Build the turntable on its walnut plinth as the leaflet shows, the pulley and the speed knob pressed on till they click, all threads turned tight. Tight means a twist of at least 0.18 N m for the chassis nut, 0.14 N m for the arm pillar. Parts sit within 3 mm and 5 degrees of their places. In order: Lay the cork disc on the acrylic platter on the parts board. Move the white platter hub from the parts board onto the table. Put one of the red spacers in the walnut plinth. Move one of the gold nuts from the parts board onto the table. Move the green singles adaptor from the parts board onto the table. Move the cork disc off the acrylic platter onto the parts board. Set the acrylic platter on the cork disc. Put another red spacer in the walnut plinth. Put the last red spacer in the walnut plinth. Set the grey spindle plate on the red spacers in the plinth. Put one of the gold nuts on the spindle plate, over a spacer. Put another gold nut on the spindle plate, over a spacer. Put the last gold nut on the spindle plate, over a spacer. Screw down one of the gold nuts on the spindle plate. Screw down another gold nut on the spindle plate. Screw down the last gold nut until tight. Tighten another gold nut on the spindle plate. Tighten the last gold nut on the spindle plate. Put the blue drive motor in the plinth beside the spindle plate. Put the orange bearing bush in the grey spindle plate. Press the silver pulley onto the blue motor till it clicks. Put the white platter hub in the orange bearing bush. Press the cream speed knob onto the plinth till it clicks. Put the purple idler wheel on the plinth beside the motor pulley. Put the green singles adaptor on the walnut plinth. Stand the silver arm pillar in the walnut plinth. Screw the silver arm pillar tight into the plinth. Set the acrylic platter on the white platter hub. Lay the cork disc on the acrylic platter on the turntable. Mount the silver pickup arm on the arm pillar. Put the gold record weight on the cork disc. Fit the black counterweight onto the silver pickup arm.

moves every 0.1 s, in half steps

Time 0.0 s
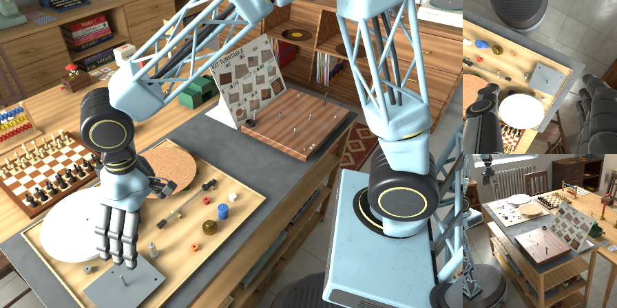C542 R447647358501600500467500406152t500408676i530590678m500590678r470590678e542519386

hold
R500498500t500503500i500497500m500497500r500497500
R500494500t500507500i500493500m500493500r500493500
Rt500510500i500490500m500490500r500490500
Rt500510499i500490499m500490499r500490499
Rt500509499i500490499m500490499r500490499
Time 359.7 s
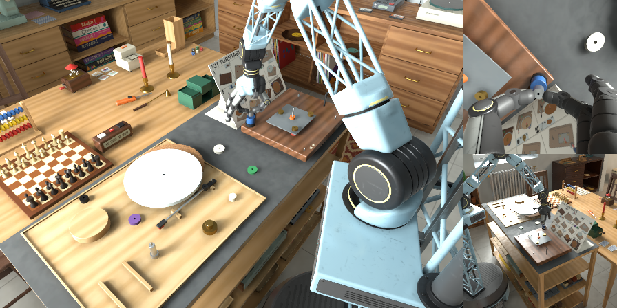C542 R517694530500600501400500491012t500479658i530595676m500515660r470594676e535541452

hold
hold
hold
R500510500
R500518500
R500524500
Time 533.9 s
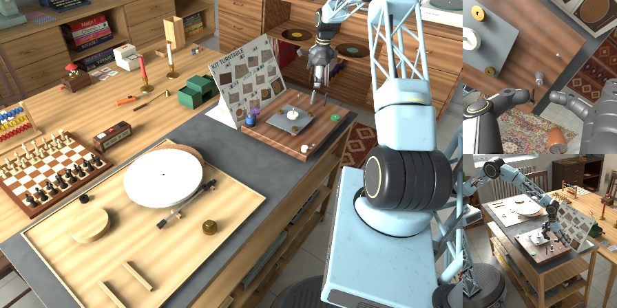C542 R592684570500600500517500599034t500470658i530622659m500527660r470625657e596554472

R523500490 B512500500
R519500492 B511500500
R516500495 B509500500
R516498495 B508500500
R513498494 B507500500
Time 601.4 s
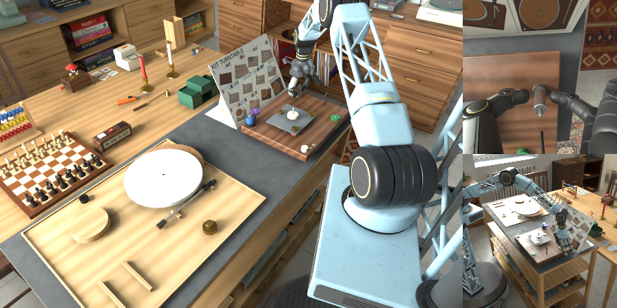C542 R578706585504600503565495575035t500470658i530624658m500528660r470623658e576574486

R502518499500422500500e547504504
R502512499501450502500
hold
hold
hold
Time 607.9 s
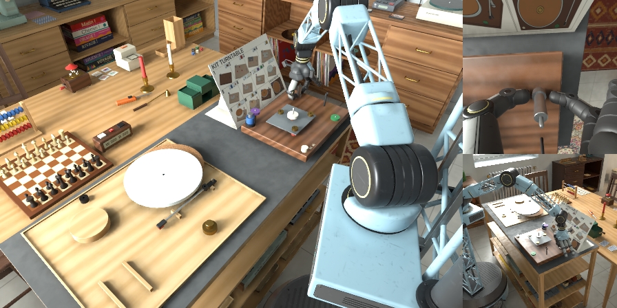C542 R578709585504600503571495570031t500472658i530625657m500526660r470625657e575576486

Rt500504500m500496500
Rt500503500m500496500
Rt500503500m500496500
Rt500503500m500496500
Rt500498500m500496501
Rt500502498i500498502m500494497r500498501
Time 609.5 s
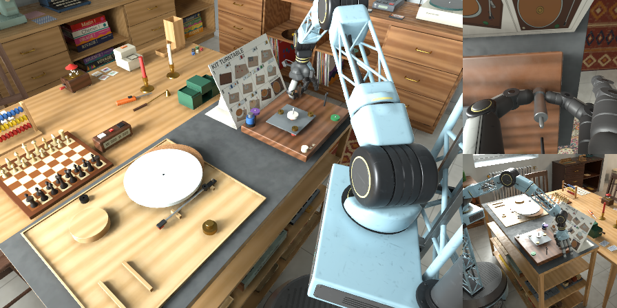C542 R578709585504600503572495569019t500477657i530603673m500519659r470603672e575576486

R502500499500528500500i500496502r500493503e497502500
hold
hold
Ri500498500r500498501
hold
R499500498500508500500i500497501
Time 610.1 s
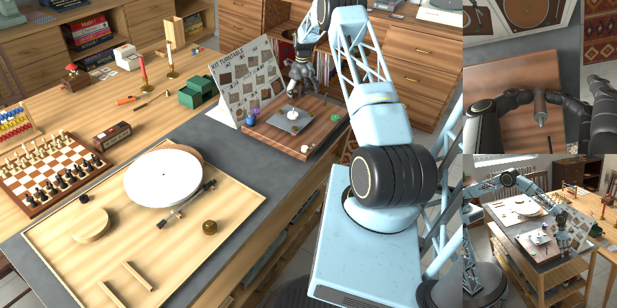C542 R578709585505600503580495560019t500477657i530597675m500519659r470596676e574576486

R499500498500522500500
R499500498501528502500
hold
R500500500500506500500
hold
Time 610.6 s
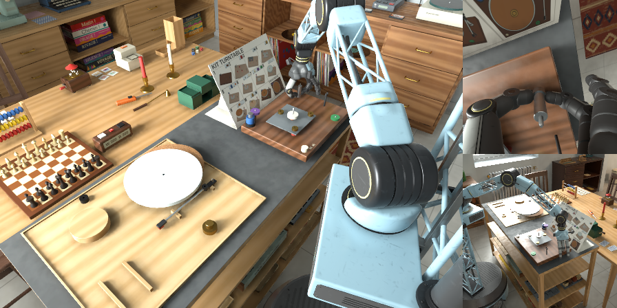C542 R578709585504600502588495548018t500477658i530595676m500518659r470595676e573577487

hold
R500500500502516499500
R500500500502528499500
R500500500500522500500
hold
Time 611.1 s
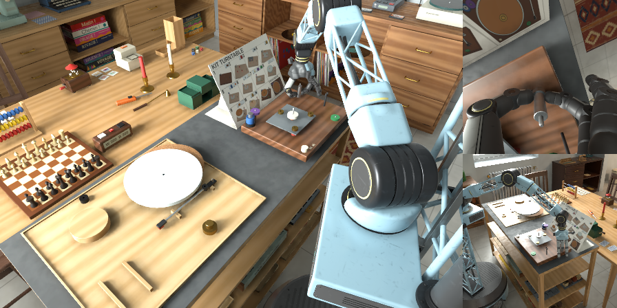C542 R579709585505600502593495536017t500478657i530595676m500518659r470595676e571577486

R499502498
hold
Rt500510495m500485492
Rt500503499m500494498
Rt500499500m500499500
Rm500501500
Rt500499500
Rt500499500
Rt500497500m500502500
Rt500492501i500510495m500507500r500510495
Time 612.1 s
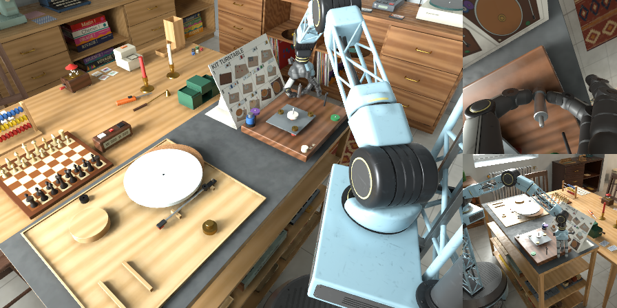C542 R578709585505600501593495535023t500475658i530595676m500521659r470595676e571577487

Rt500491500i500517491m500510500r500517491
Rt500495500i500517490r500519488
Rt500499500i500516489m500503501r500516489
Ri500513490r500514490
Ri500510492
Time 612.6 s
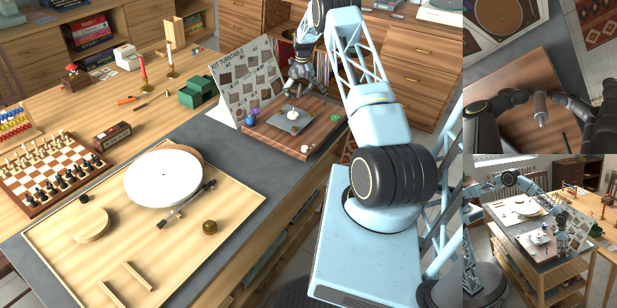C542 R578709585505600501593495535037t500469658i530620661m500529660r470621660e571577487

Ri500506495m500499500r500505495
Rr500502498
hold
Ri500501499
R500500500500496500500
R500500500500468500500
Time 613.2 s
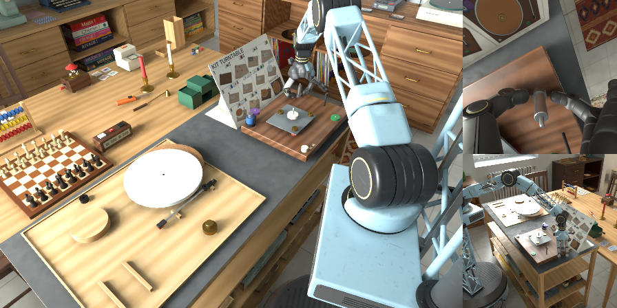C542 R578709585505600502593495537036t500469658i530624657m500529660r470625657e571577487

R500500500500438500500
R503498500500422500500
R500498500500420500500
R498498501500420500500
R500498500500422500500
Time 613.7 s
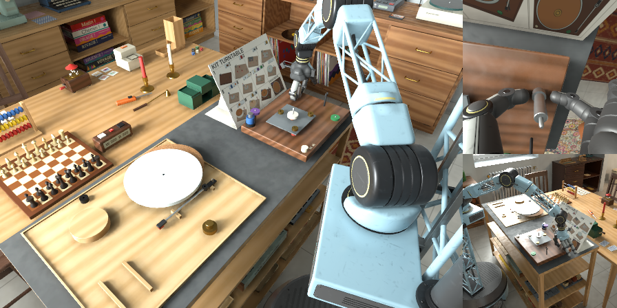C542 R578709585503600504550495587036t500469658i530624657m500529660r470625657e579575486

R502500499500422500500
R499500498500422500500e548502500
R500500500498420501500
R502500499498426501500
R502500499500454500500
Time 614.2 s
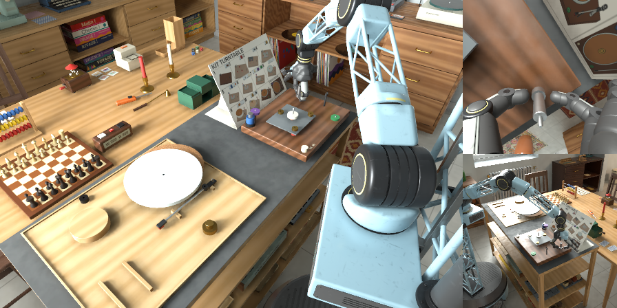C542 R578709585499600505480495598036t500469658i530624657m500529660r470625657e591576486

hold
hold
hold
Rt500502500m500498500
Rt500505500m500495500
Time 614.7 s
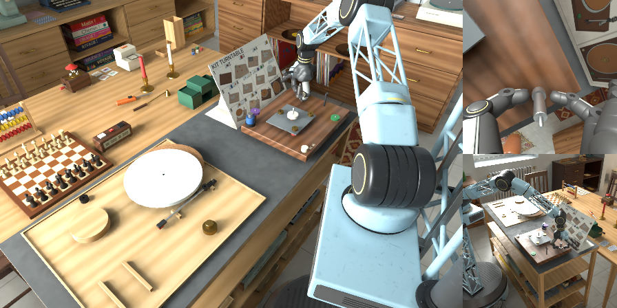C542 R578709585499600505473495596034t500470658i530624657m500528660r470625657e591576486

Rm500495500
Rt500504500m500495500
Rt500503500m500495500
Rt500503500m500495500
Rt500503500m500495500
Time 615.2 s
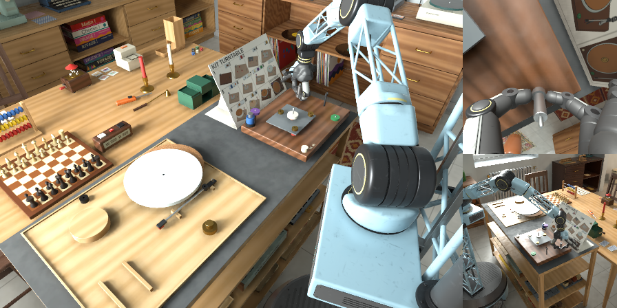C542 R578709585499600505473495596022t500475658i530624657m500520660r470625657e591576486

Rt500499500m500495500
Rt500503497i500497502m500493496r500497502
Rt500509495i500493506m500485491r500493506
Rt500514493i500492506m500479487r500492506
Ri500492506r500492506
Rt500514494i500492506m500479489r500492506
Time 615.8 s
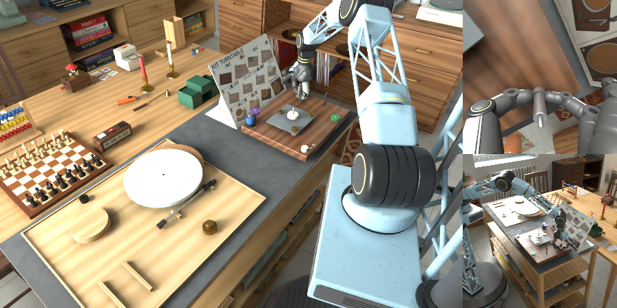C542 R578709585499600505473495596018t500477657i530615664m500518659r470615664e591576486

Ri500492505r500492505
Ri500492505m500478488r500492505
Ri500492505r500492505
Ri500493504r500492505
Ri500493504r500492504
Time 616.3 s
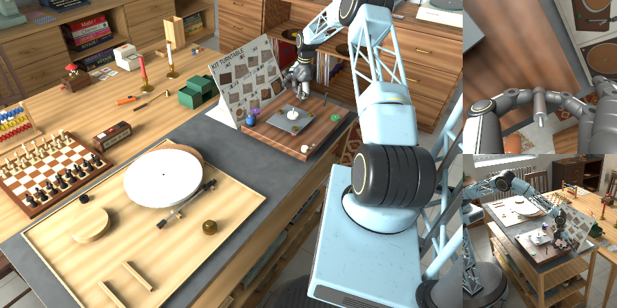C542 R578709585499600505473495596018t500477657i530603671m500518660r470603672e591576486

R500496500i500493504r500492504
Ri500494503r500493504
Ri500494503
hold
hold
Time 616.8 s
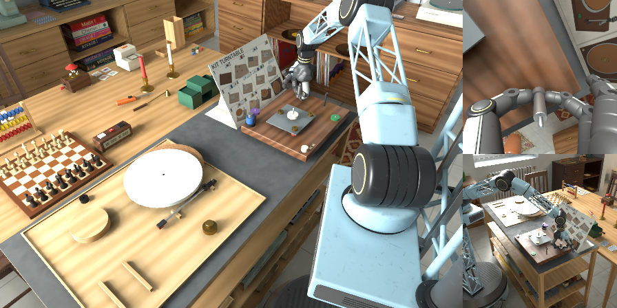C542 R578709585499600505473495596018t500477658i530596676m500518660r470595676e591576486

R500498500500534500500
R500498500500568500500
R499498498500582500500
R497498500501584502500
R493500501501586502500
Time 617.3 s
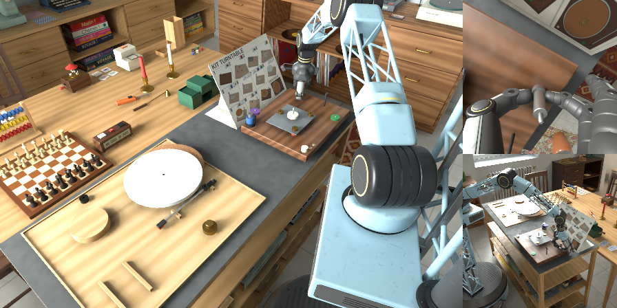C542 R580709585502600505534495594017t500476658i530595676m500517660r470595676e584575486

R493500501500584500500
R493500501499584498500
R496502501499584498500
R496504501500586500500e464512503
R494504502502580499500
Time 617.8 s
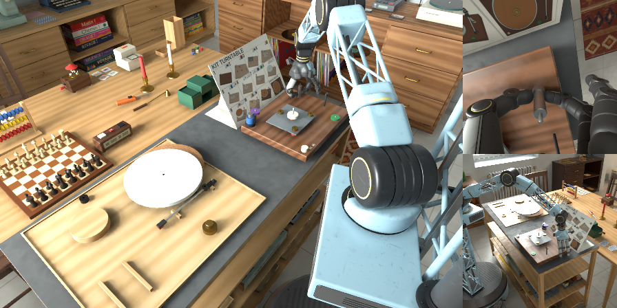C542 R579708585504600502586495551017t500477658i530595676m500518660r470595676e573576486

R496504501500550500500
R497504500500518500500
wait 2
Rt500506497m500488494
Rt500499500m500499500
Rm500501500
Rt500499500
R499506498t500499500m500501500
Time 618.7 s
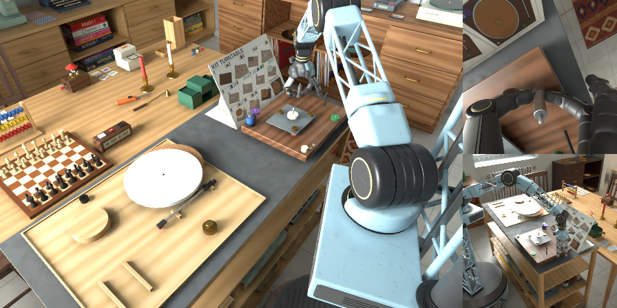C542 R578708585505600502595495531019t500477657i530595676m500519660r470595676e570577486

Rt500498500m500501500
Rt500494500i500502499m500505500r500502499
Rt500489502i500515492m500511500r500515492
Rt500492501i500517491m500511500r500522487
Rt500497500i500516490m500506500r500522486
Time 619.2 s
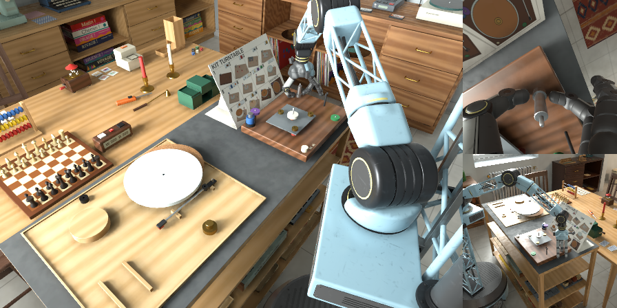C542 R578709585505600502595495530037t500468658i530607670m500528660r470608670e570577486

Rt500501499i500515490m500501500r500514489
Ri500513491m500498500r500509493
Rt500501500i500509493r500504496
Ri500504496m500499500r500503497
Rr500505496
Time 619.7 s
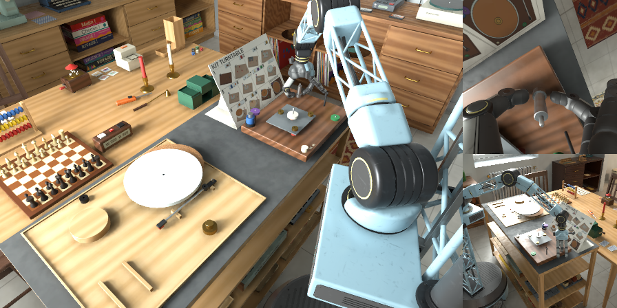C542 R578709585505600501595495531036t500469657i530623658m500529660r470620661e570577486

Ri500501499r500503497
hold
Rr500505496
Rr500505496
R500484500
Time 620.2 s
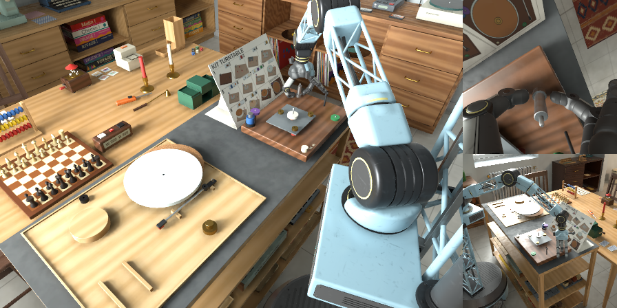C542 R578709585505600501595495531036t500469658i530625657m500529660r470621660e570577486

R500458500r500503497
R499428498
R500406497
R500396500
R500392500
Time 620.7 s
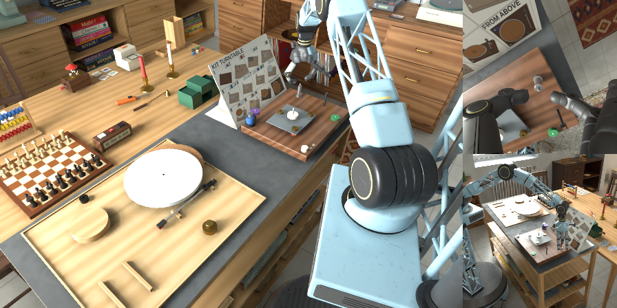C542 R578690585505600502595495531036t500469658i530625657m500529660r470624657e570567481

R500416500
R500458500
hold
hold
hold
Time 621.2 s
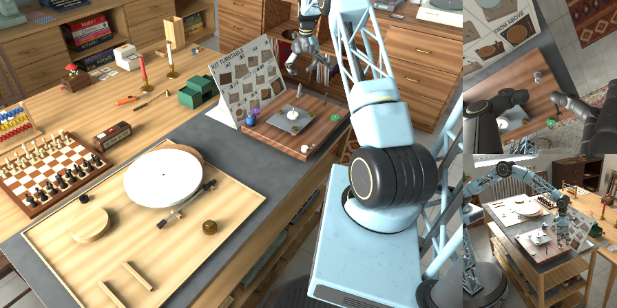C542 R578679585505600502595495531036t500469658i530625657m500529660r470624657e570562478

Rt500498503i500499501m500502502r500499501
Rt500486513i500491508m500515513r500491508
Rt500464520i500479515m500538519r500479515
Rt500448516i500476516m500547515r500471518
Rt500454506i500475513m500540505r500476513
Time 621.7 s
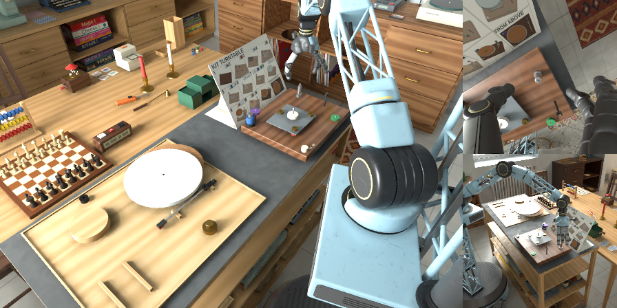C542 R578679585505600501595495531120t500428679i530603672m500571680r470601674e570562479

Rm500522500r500485507
Rt500487497i500491504m500511499
Rm500507499
hold
R494498492501490502500t500502499i500495500m500497499r500496500
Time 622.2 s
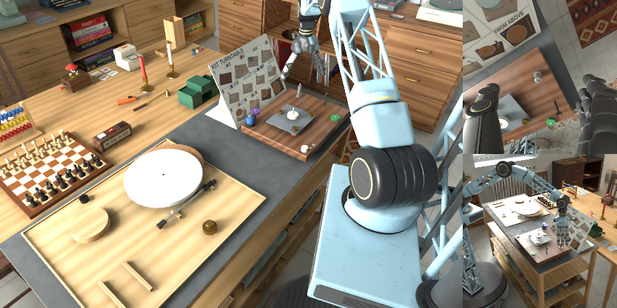C542 R578679585505600502595495531152t500408676i530591678m500590678r470591678e570562479

R480498480502470506500t500506500i500492500m500492500r500493500
R468498469503454508500t500509500i500490500m500489500r500491500e527462479
R466500466505450509500t500510500i500490500m500490500r500490500e530462477
R466500466505450509500t500509500i500490500m500490500r500490500e527464476
R466500466506450508500t500508500i500490500m500490500r500489500
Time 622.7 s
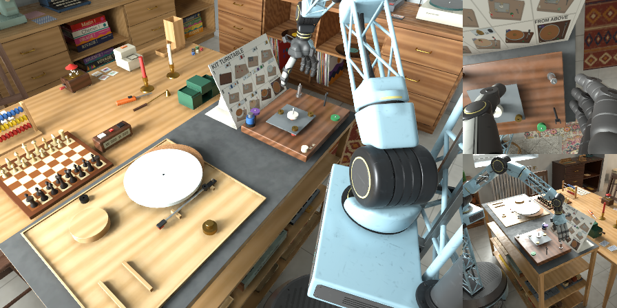C542 R571679578497600505577499564131t500420677i530576678m500575679r470577678e575554473

R464498467509450508500t500507499i500490499m500490499r500489499
R467498468509450508500t500506499i500489500m500489500r500489500
R466498466509450508500t500507499i500489500m500489500r500489500
R463500466511450507500t500508499i500489500m500489500r500489500
R460500462512452506500t500509500i500489500m500489500r500489500
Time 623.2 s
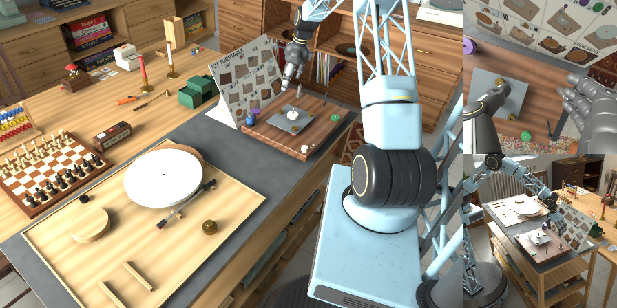C542 R560679568486598511535494593102t500432676i530558678m500557678r470558678e583546467

R459498461512452506500t500509500i500489500m500489500r500489500
R457500458515452506500t500510500i500488500m500489500r500489500
R453500456516452508500t500510500i500488500m500489500r500488500
R448500450518454506500t500511500i500488500m500488500r500488500
R441498445521454507500t500510500i500489500m500488500r500488500
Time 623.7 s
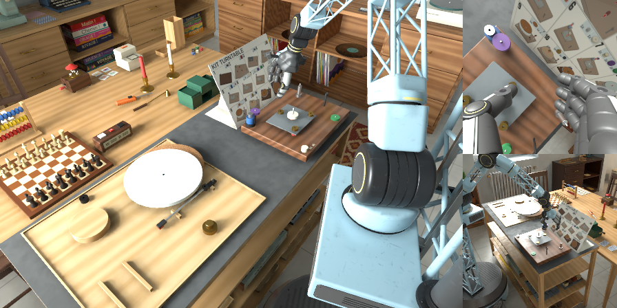C542 R547679556475595518493480598071t500445676i530540678m500540678r470541678e591539461

R428500432522458508500t500510500i500488500m500488500r500489500e540478473
R416500419525464509500t500511500i500490500m500495500r500490500e531476471
R405500412525472509500t500511500i500495500m500495500r500495500
R399500407523480507500t500512500i500497500m500496500r500496500
R399500407522486508500t500512500
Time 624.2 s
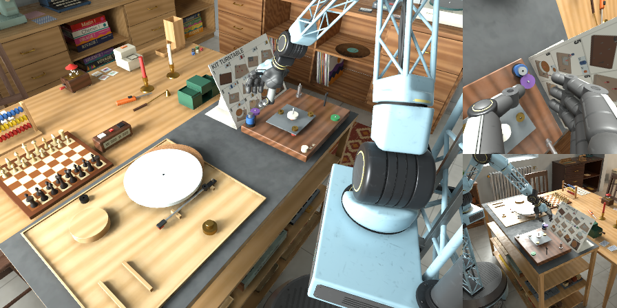C542 R523679535464588530469458585046t500460676i530530678m500530678r470530678e594532453

R400502408520488510500t500502500i500498500
R401502407519488511500t500508498i500494499m500495499r500494499
R401502407520486512500t500503500i500499500m500500499r500499500
R400500408520484512500t500505500i500501500m500501500r500501500
R400502408521482511500t500504500i500500499m500499500r500499500
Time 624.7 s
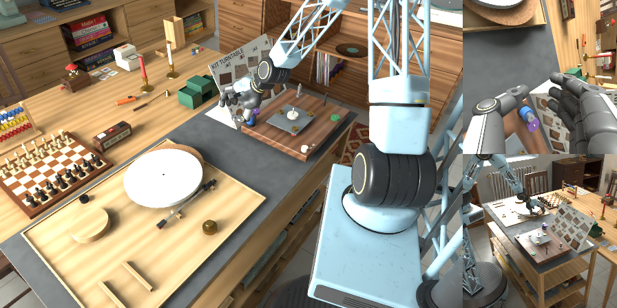C542 R496679511451577540464440571037t500468676i530527678m500528678r470528678e584528449

R411504412519490508500t500509497i500496499m500495499r500496499e439500497
R433506421511504504500t500500501i500501500m500501500r500501500e429496487
R448506431507514499500t500499501e430494482
R454506435505518496500e433498486
R455508433505520496500i500502501e438504493
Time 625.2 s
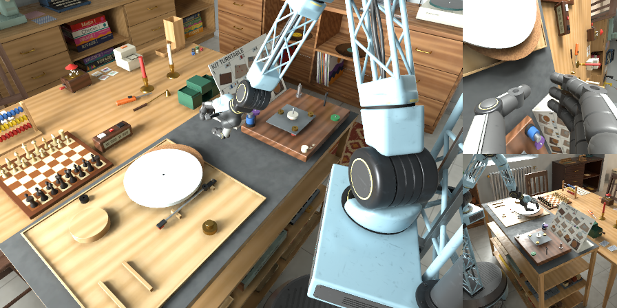C542 R480680491454573551469433568035t500470676i530528678m500528678r470528678e566528446

R455508433505518496500e431506490
R455508433505518496500e421506481
R451506431505520496500e412506472
R452508429505520496500e409510472
R449508428505520496500e409514472
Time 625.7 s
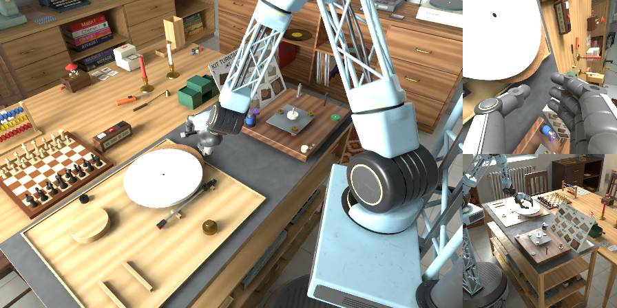C542 R468682473466571561479431569035t500470676i530529678m500528678r470528678e546530441

R448508427505522496500e408520470
R444508422506524495500e405526470
R441508419506524495500
R438510414506524495500
R435510411506526495500
